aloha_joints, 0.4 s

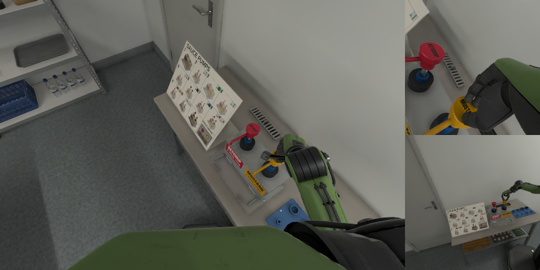R joints -17 26 136 -86 42, 370 -273 282, 3 -1 -100, 89 -46 3, 15, tips 15 32 124, 23 61 125, 6 62 125, -10 40 66. Torso joints 920. Base. Camera 115 -2 879, 50 -2 -87, -4 -100 0
[-0.300, 0.448, 2.365, -1.496, 0.738, 0.16, 0.015, 0.032, 0.124, 0.023, 0.061, 0.125, 0.006, 0.062, 0.125, -0.010, 0.040, 0.066, 0.920, 0.000, 0.000, 0.000]

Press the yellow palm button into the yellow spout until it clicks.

[-0.300, 0.459, 2.353, -1.497, 0.723, 0.14, 0.015, 0.032, 0.124, 0.023, 0.061, 0.125, 0.006, 0.062, 0.126, -0.010, 0.041, 0.066, 0.920, 0.000, 0.000, 0.000]
